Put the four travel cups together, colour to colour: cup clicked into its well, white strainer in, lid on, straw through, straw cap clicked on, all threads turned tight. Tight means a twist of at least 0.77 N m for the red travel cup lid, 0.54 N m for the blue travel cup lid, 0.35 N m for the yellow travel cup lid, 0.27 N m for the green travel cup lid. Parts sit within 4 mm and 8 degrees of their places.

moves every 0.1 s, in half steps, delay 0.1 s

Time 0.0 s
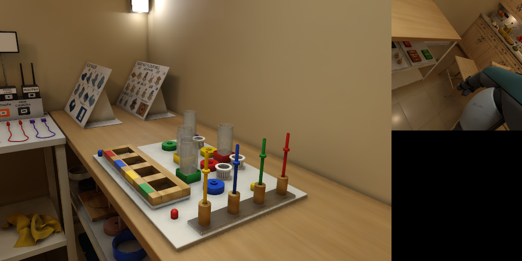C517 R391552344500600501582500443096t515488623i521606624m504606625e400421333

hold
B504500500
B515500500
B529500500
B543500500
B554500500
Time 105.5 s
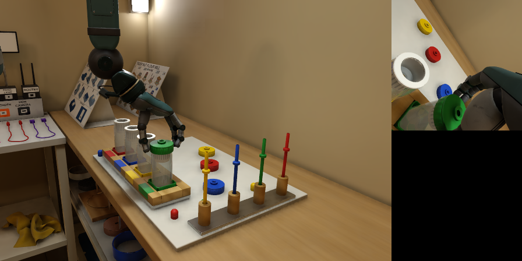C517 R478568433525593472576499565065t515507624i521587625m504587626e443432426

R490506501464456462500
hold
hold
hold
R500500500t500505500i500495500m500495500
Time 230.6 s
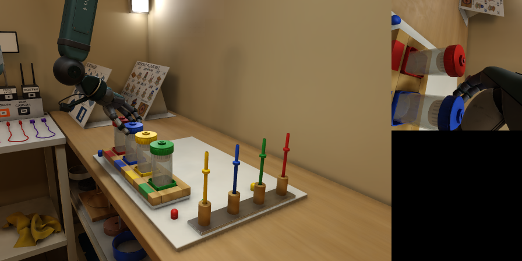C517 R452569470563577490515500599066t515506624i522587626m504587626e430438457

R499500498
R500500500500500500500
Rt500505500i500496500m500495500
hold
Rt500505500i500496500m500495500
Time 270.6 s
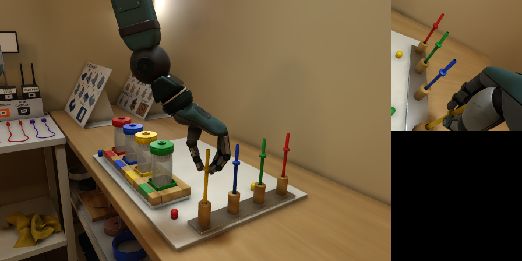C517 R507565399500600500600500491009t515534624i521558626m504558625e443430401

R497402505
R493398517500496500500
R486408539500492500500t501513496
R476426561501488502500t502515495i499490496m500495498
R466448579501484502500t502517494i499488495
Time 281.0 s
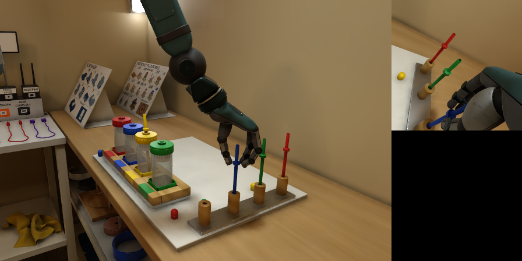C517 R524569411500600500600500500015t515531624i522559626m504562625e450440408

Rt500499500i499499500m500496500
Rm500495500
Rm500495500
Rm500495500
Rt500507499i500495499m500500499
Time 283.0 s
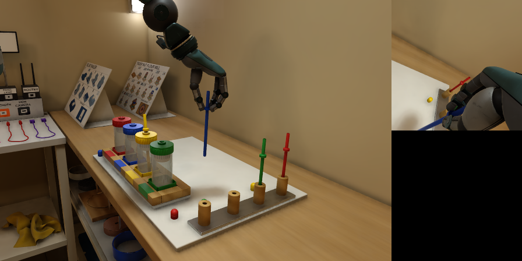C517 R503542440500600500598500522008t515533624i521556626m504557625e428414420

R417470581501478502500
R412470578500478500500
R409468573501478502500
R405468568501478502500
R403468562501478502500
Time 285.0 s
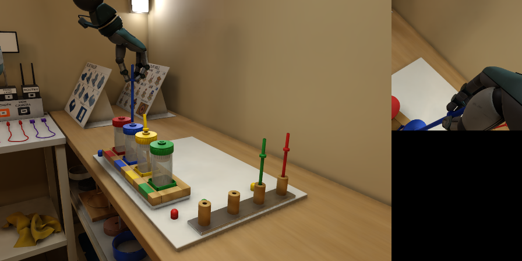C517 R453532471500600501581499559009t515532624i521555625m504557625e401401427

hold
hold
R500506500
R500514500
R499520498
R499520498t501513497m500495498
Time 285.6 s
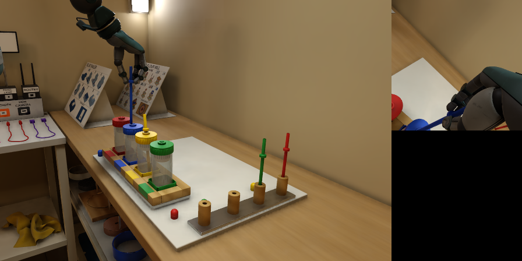C517 R453534471501600501581499559009t515532624i521555625m504557625e402401428

R499518498t501515496i500491496m500495497
R500512500t501515496i500492497m500493497
R500502500500500500500t500505498i500498499m500499499
Rt500501500i500500501m500499500
Ri500499500
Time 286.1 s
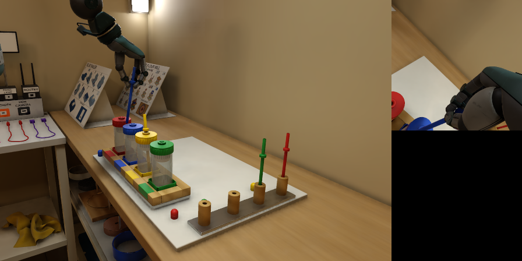C517 R453536471500600501581499559000t516540622i521550623m504556624e404403430

Rt500502500
R500490500t500503499m500497499
R500474500
R508464499500502500500t500504499i500498500
R527460499500504500500
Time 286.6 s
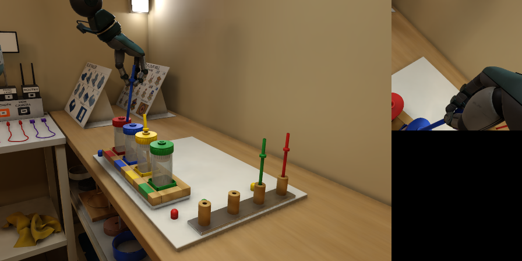C517 R453533471500600501581499559000t516539623i521550624m504555625e401401427

R538466500500506500500
R540480499500506500500
R529492499i499497499
R515498499500502500500m501497499
hold
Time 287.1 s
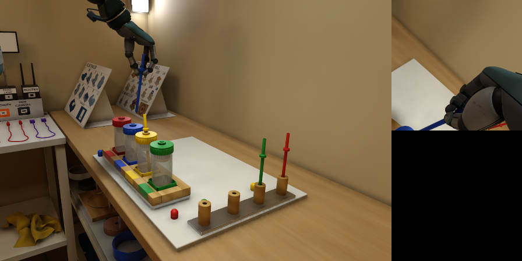C517 R461527471501600501583499556000t516539623i521550624m504555625e400400425

hold
Rt500506498
Rt500508498i500496498m500496499
R504504501t500509497i500495498
R511510501498498501500m500495498
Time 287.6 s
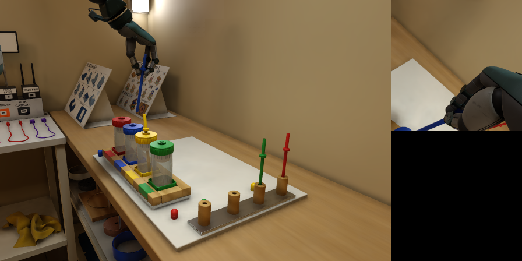C517 R461527471500600501583499556000t516539623i521550624m504555625e401400425

R515514501496498501500t500506498i500496499m500496498
R516514503t500505499i500497499
R511510502498500501500
R506504500m500496499
hold
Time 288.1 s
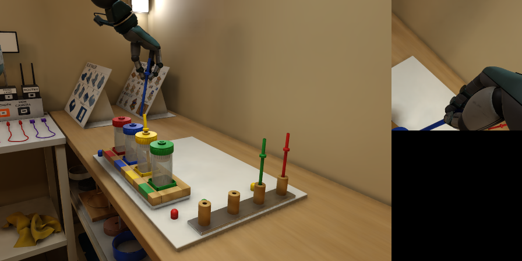C517 R464530472500600499583501556000t516539624i521549624m504555625e404402427

hold
Rt500506498i499496499
R498500501501496496500
R496500501501492489500m501495498
R494500500501490485500
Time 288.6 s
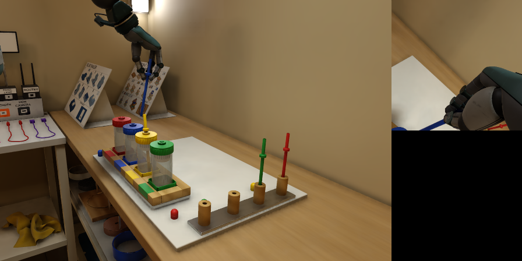C517 R464530471502600499582499558000t516539624i521549625m504555626e404402428

R492500501502490482500t500508498i500496498
R494500500502492487500t500510497i500494498m500495498
R497500499500496494500t501512496i500494497m500494497
R500500500
Rt500507498i499496499m501495498
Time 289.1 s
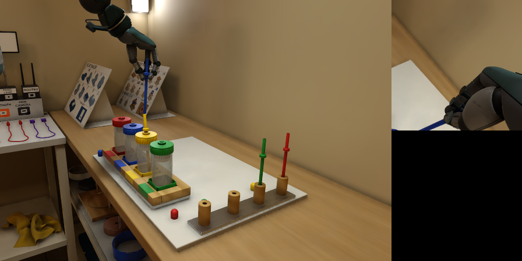C517 R463530471512599500577490563000t516539624i521548625m504554626e404402428

hold
R492502501499498498500
R479508501499494496500t500509498i500495498
R464512500500490494500t500511496i500494497m500494497
R454516501499488492500t501513496i499493497m500493497
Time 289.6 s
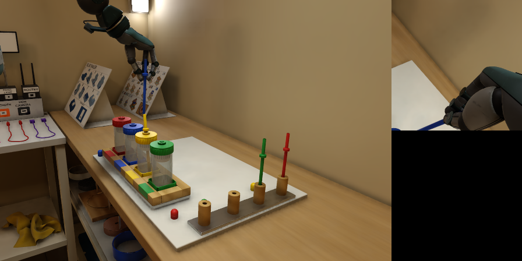C517 R461531471514599501575489565000t516538624i521548625m505554626e404402428

R460516501500488494500
R479510501t500508498i499496499m500495498
Rt500509497i500494498m500494498
R498500501t500511496i500493497m500493497
Rt501512495i499492496
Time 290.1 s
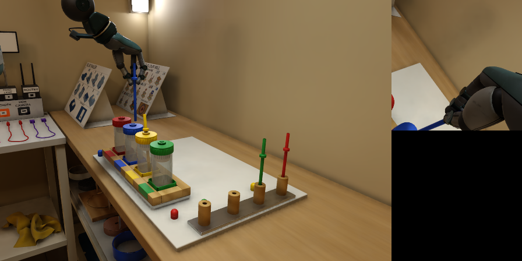C517 R455534471518598501571486570000t516539624i521549625m504554626e404402430

Rt501513495m501492496
Rt500509497i500495498m501494497
R499504503498498501500
R493510504495496504500t500511496i500493497m501493497
R491510503t500509497i499495498m501494497
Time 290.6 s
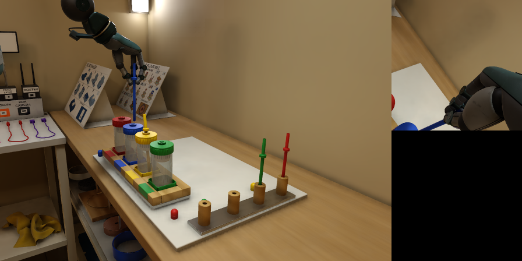C517 R454534472517598501570487570000t516539624i522548625m504554626e404403431

R494506502
hold
hold
R500506500498500501500
R500514500
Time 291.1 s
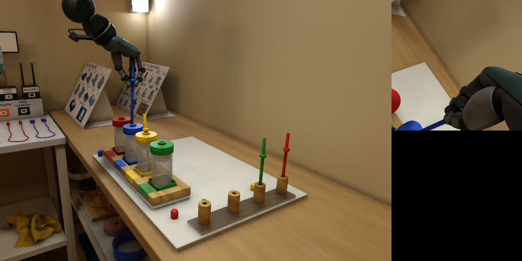C517 R453536472516599500569489571000t516539624i521548625m504554626e405403431

R500518500
R500518500500500500500t500510497i499494498m500494498
Rt501511496
Rt502512496i499492497m500497499
Rt502513495i499491496
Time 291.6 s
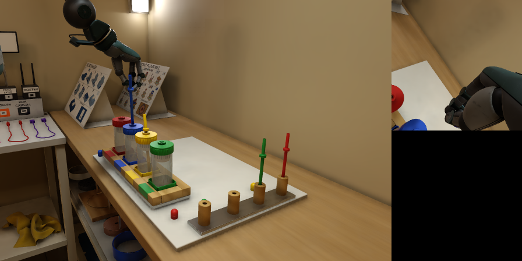C517 R453539472516599499569490571000t515541624i521549625m504549624e407405433

Rt502516494i499490495m500497498
Rt503517494i499489495m500496498
Rt503516494
Rt502512495i499491496m500498499
Rt501503498i499497498m500501500
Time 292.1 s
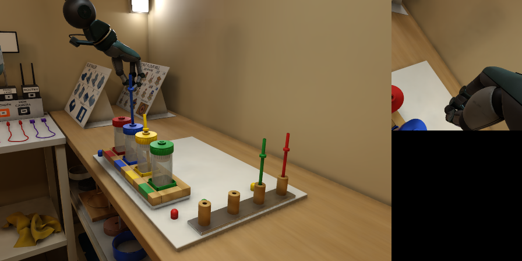C517 R453539472516599499569490571000t514542623i522549625m504548624e407405433

Rt501500500i500499500m500501501
Rt501500500i500499500
Rt501500500i500499500m500501501
Rt500495500i500506500m500507500
Rt500488500i500516501m500515500
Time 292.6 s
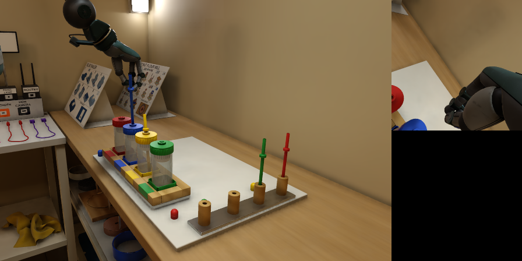C517 R453539472516599499569490571000t515539624i522551626m504551625e407405433

Rt500485501i500514500m500516500
Ri500514500m500513501
Rt500494500m500507500
Ri499504500
hold
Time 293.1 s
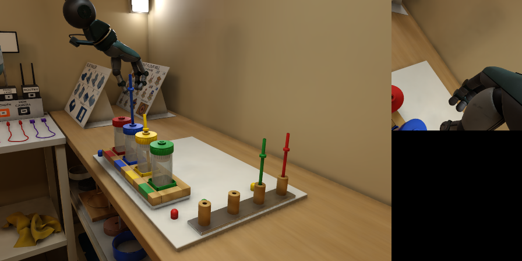C517 R453539472516599499569490571029t515525624i521569626m504569625e407405433

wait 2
R499498498501502502500
R501496496504510507500
R502492493506516513500
R503490491510522516500
R502488489510526518500
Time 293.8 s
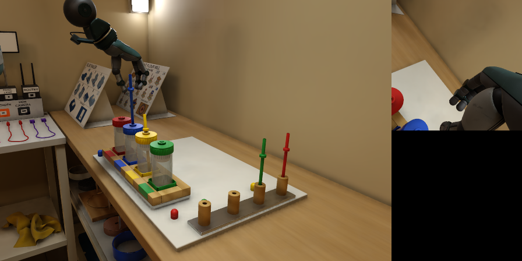C517 R453538471510600501575492565030t515524624i521569626m504569625e406404431

R502488489511528520500
R502488489511528520500
R504490486510528518500
R505490484507526515500
R506494479506520511500
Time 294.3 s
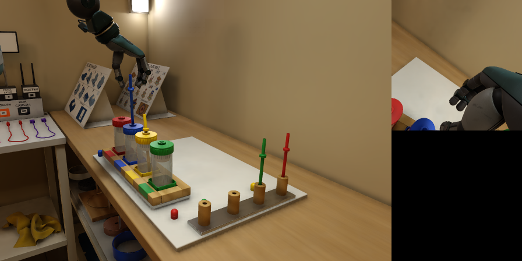C517 R453535469494599510590501544030t515524624i521569626m504569625e403402427

R506496475502514506500
R509500472501510502500
R509500472500508500500
R507500472500508500500
R507500477500506500500
